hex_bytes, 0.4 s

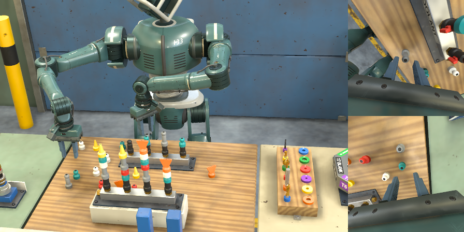R -452 1072 1565, -1 100 1, -99 -1 16, 36. L -174 1100 1753, 0 100 0, -78 0 -63, 36. Base. Camera 1179, -3 51 86, 100 6 0

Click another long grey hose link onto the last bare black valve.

800800800800800800AB280E7F18B4800800800AD4800800800
